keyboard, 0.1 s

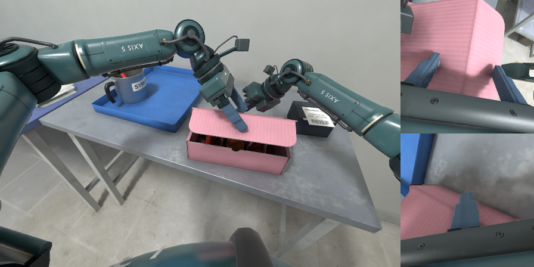R 139 353 502, -52 79 33, 85 44 29, 0. L 102 257 345, 62 75 -25, -22 -13 -97, 85. Base. Camera 428, 0 68 74, 100 0 0

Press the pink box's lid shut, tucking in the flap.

L> d1 f2 w2 i3 x7
